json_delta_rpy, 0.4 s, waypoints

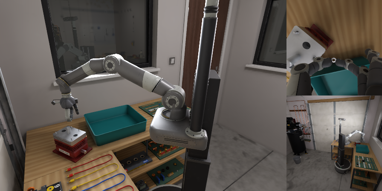R 780 -21 176, 0 0 -100, 45 -90 0, 8, tips 0 -18 158, 30 101 173, 0 13 160, -30 100 174. Base. Camera 9 858 753, 24 -90 -35, -97 -25 0

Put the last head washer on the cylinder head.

{"arm": {"position": {"x": 9.6, "y": 91.7, "z": 7.8}, "rotation": {"roll": 0.2, "pitch": 0.0, "yaw": 1.6}, "grip": 0.00, "thumb": {"thumb_x": 0.0, "thumb_y": 2.9, "thumb_z": -1.4}, "index": {"index_x": 0.0, "index_y": -0.3, "index_z": 0.2}, "middle": {"middle_x": 0.0, "middle_y": -4.4, "middle_z": -2.0}, "ring": {"ring_x": 0.0, "ring_y": 0.3, "ring_z": -0.5}}}
